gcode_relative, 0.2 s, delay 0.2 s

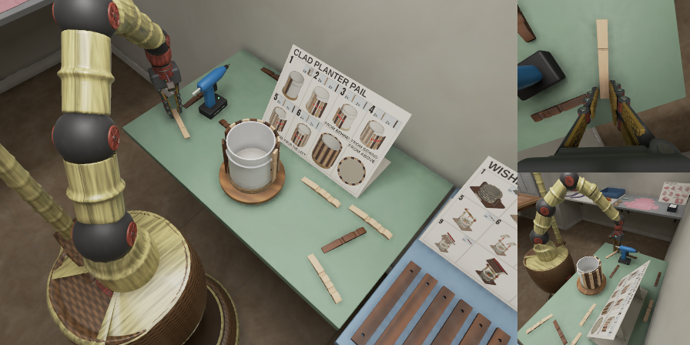R 478 380 27, -2 -5 -100, -94 33 0, 22. Base. Camera 23 -472 1001, 40 38 -83, 69 -72 0

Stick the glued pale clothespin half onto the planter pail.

G91 G1 X-0.3 Y-0.2 Z5.9 A0.0 B0.0 C0.0 S15.6
